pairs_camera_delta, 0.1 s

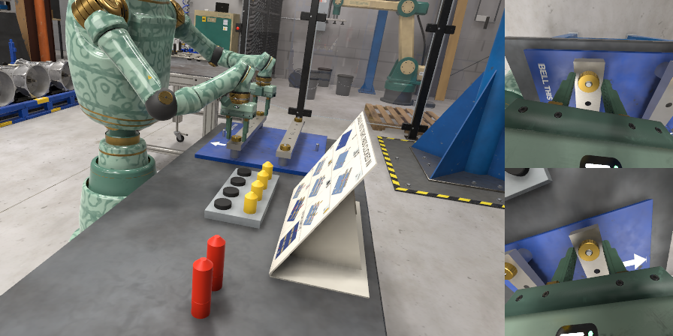R -54 -107 1269, -9 93 36, -96 -18 23, 45. L 36 -248 1644, -9 92 37, 91 23 -35, 45. Base. Camera 464, 9 -92 -37

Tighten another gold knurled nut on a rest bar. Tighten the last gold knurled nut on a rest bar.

R: position x=+0 y=+0 z=+0 rotation rx=+0.0 ry=+0.4 rz=+0.1 | L: position x=-1 y=+0 z=+0 rotation rx=+0.4 ry=-4.9 rz=-1.9 | base forward=+0 left=+0 turn_left=+0.0
